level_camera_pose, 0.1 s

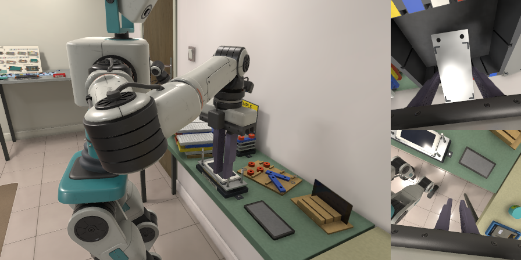R 75 324 549, 0 100 0, 67 0 -74, 20. L -63 416 1367, 47 85 25, -43 -3 90, 81. Base. Camera 500, 1 37 93, 100 -2 0
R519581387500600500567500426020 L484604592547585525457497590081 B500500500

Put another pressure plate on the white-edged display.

L484598591534592519458498590073
